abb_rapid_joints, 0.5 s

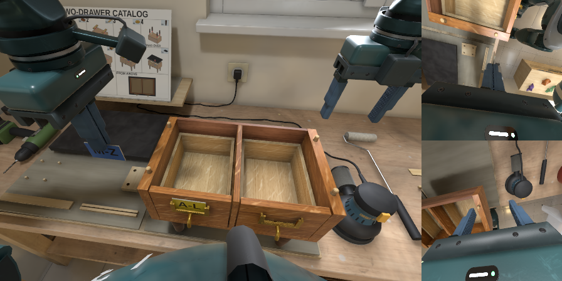R joints 107 47 -85 104 106 -104 59, 427 -200 325, 0 0 -100, 1 -100 0, 74. L joints 114 58 -79 131 120 -104 -12, 291 204 335, 0 1 -100, -100 -1 0, 0. Torso joints 490. Base. Head 8 45. Camera 110 11 540, 70 10 -71, 14 -99 0
T_ROB_R: MoveAbsJ [107.3,46.7,-84.7,104.0,106.4,-104.3,59.5], vmax, fine, tool0;
T_ROB_R: g_MoveTo 73.9;
T_ROB_L: MoveAbsJ [113.9,58.1,-79.5,131.3,120.2,-104.0,-11.6], vmax, fine, tool0;
T_ROB_L: g_MoveTo 0.4;
Set_torso [490.2];
Set_base [0.0,0.0,0.0];
Set_head [7.9,45.1];

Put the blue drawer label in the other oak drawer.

T_ROB_R: MoveAbsJ [107.2,46.8,-84.8,104.1,106.4,-104.2,59.5], vmax, fine, tool0;
T_ROB_L: MoveAbsJ [117.8,31.6,-80.6,124.4,123.0,-95.6,6.7], vmax, fine, tool0;
Set_head [8.1,45.1];
